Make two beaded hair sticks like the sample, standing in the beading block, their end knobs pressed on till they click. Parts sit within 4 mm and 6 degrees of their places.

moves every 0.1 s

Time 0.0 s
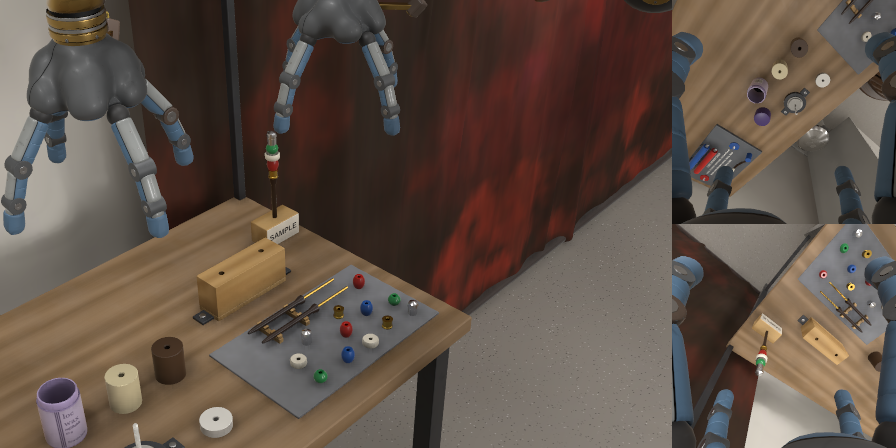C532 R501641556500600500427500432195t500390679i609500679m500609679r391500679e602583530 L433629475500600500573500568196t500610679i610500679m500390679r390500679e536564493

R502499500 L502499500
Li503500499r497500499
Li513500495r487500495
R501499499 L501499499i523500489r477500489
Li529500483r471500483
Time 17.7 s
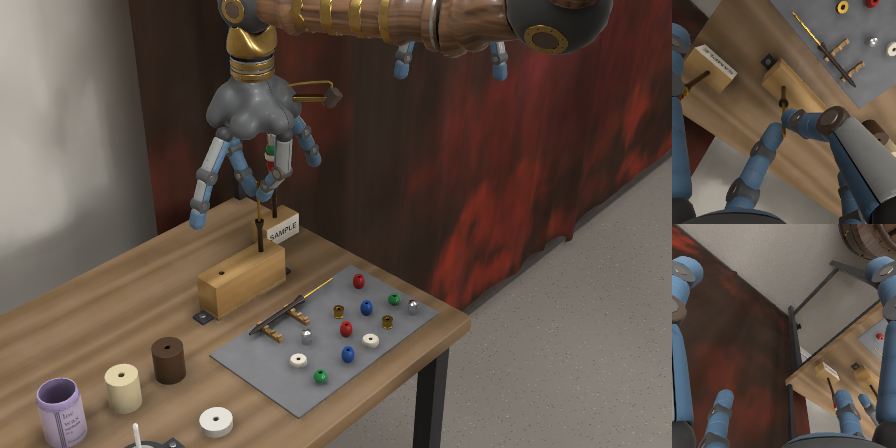C532 R546641602500600500427500432195t500390679i609500679m500609679r391500679e624589534 L471667536500600500574500433002t500510678i620500676m500489678r384500677e559577481

Lt500502500m500498500
Lt500503500m500497500
Lt500504500m500496500
Lt500504500i509500494r489500494
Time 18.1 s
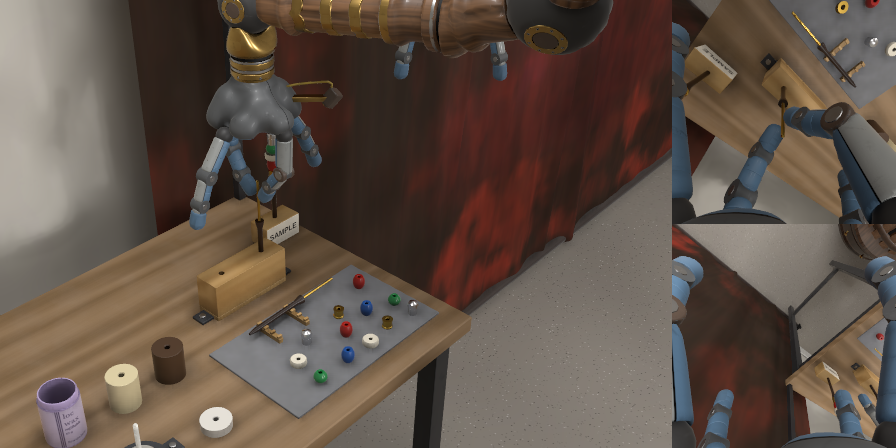C532 R546641602500600500427500432195t500390679i609500679m500609679r391500679e624589534 L471667536500600500574500433009t500514678i620500676m500485678r384500677e559577481

Lt500503500i517500489r483500491
Li520500487r483500490
L500498499i516500489r484500490
L500488499i510500492m500499500r487500490
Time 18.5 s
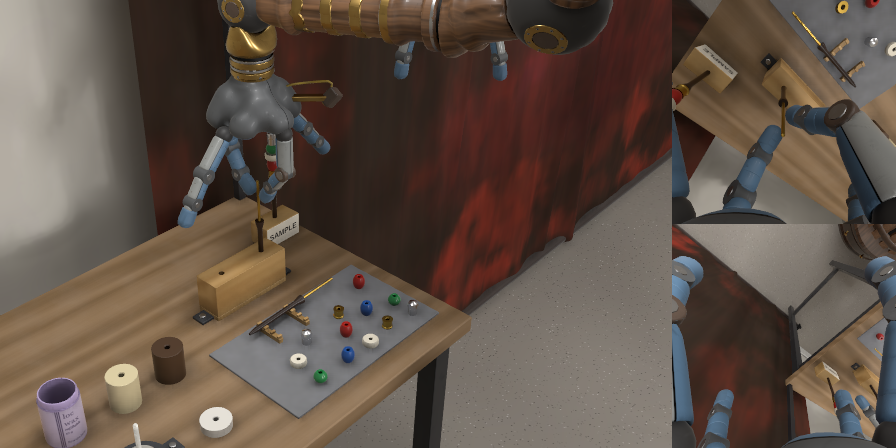C532 R546641602500600500427500432195t500390679i609500679m500609679r391500679e624589534 L471666536500600500574500433012t500516678i642500661m500484678r362500664e559577481

L501477498r490500492
L503468498i503500497r495500496
L507466497i503500497r497500497
L518480495500501500500i503500497r495500496e514501498
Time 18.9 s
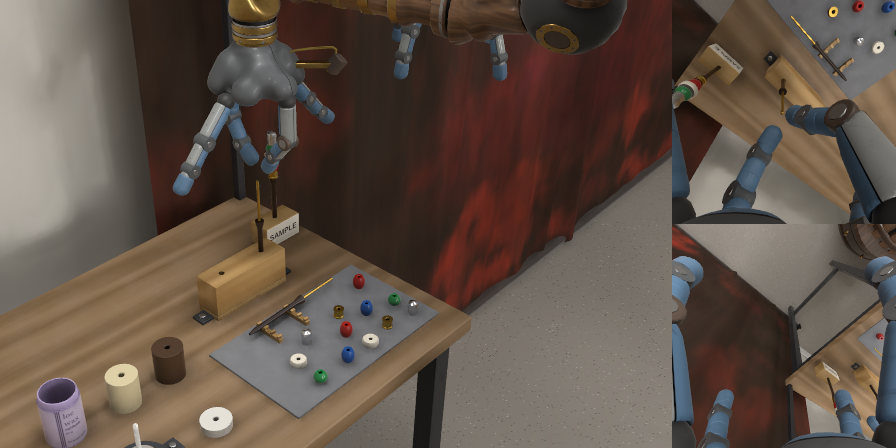C532 R546641602500600500427500432195t500390679i609500679m500609679r391500679e624589534 L473654536499600500574501433013t500516678i643500660m500483678r357500660e563577481

L528499492i504500496e520506489
L533518490500501499500e519511481
L534532490e516512478
L531540491500501500500i503500497e511511479
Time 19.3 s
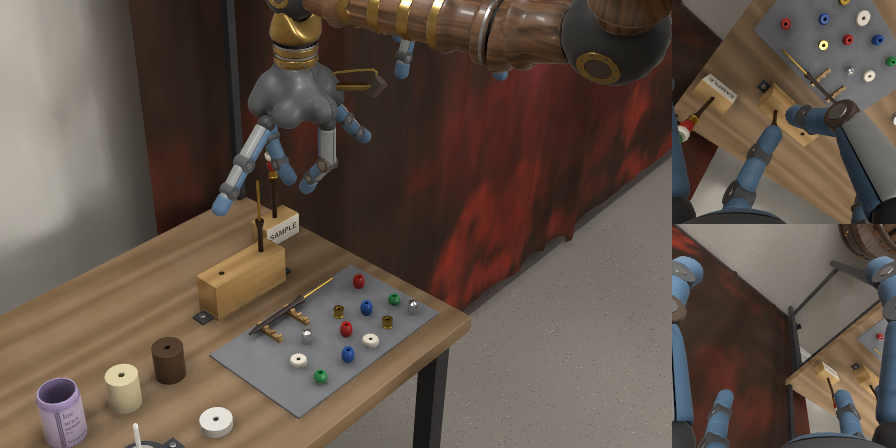C532 R546640602500600500427500432195t500390679i609500679m500609679r391500679e624589535 L488663532500600500573501432013t500516678i643500660m500483678r354500658e572582472

L526543492500502500500
L521546493
L517547494500501499500i503500497
L513546495
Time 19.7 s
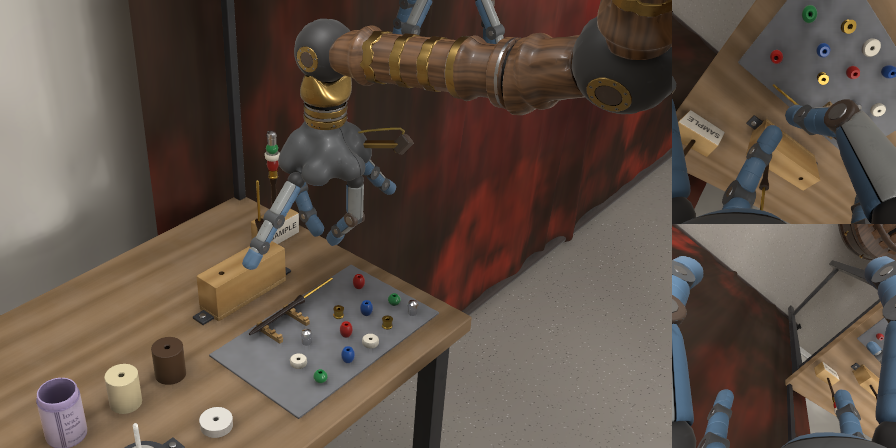C532 R546640602500600500427500432195t500390679i609500679m500609679r391500679e623589535 L497684530500600500572500430013t500516678i642500662m500483678r354500658e574586464

L509543496e492501502
L505534497i503500497e492499505
L503522499
L501510498i503500497
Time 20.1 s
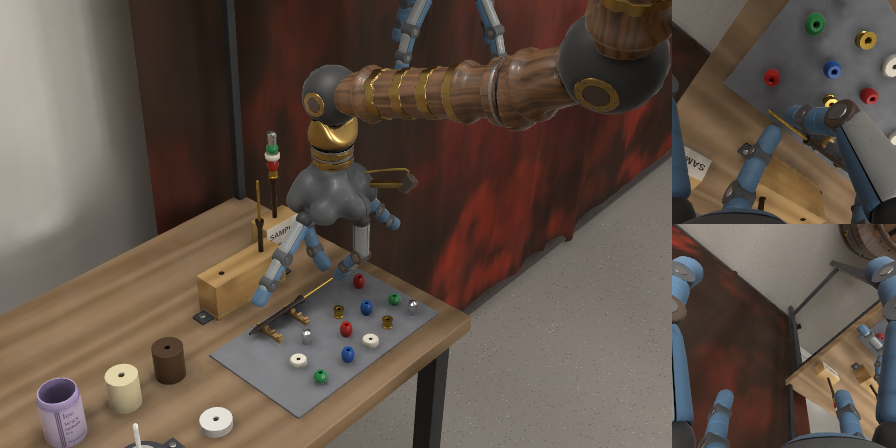C532 R546641602500600500427500432195t500390679i609500679m500609679r391500679e623589535 L499698529500600500572499430013t500516678i640500663m500483678r354500658e570586464

L501502498i503500497
Li506500494
hold
L499500499
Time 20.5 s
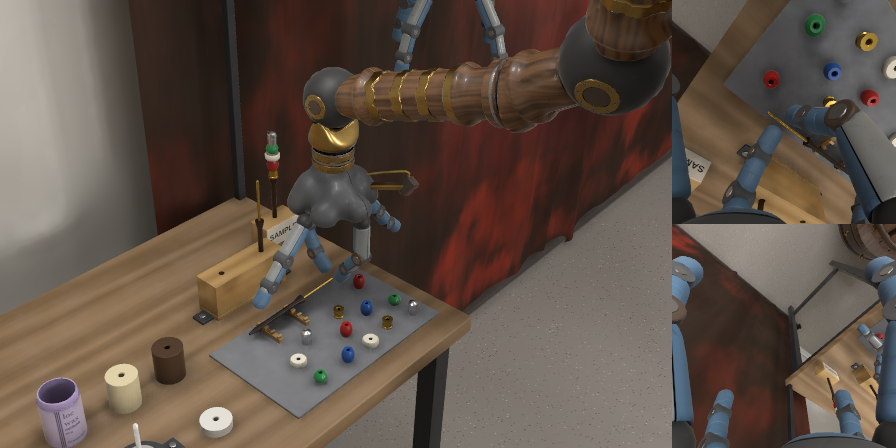C532 R546640602500600500427500432195t500390679i609500679m500609679r391500679e623589535 L499698529500600500572500430013t500516678i640500663m500483678r354500658e570587464

L494504502500498500500
L490509504500496500500
L493511502500496500500
L498511500
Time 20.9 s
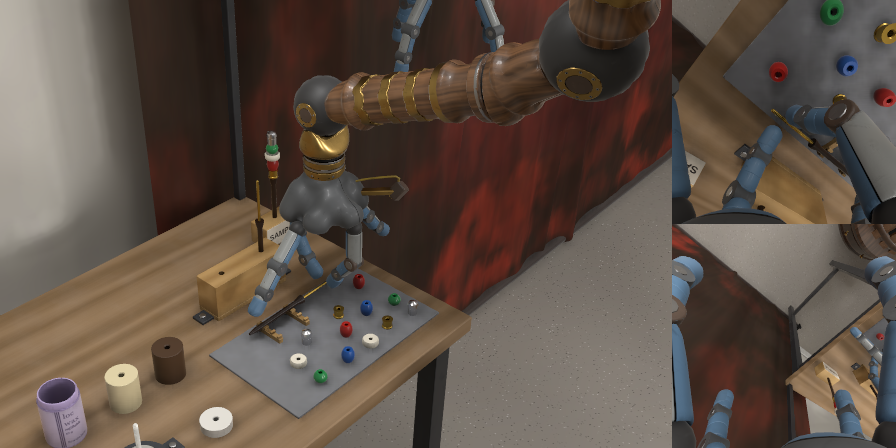C532 R546641602500600500427500432195t500390679i609500679m500609679r391500679e623589535 L496702530500600500575499433013t500516678i640500663m500483678r354500658e566585468

L500510499501499501500
L500507498
L501503498500500500500
hold
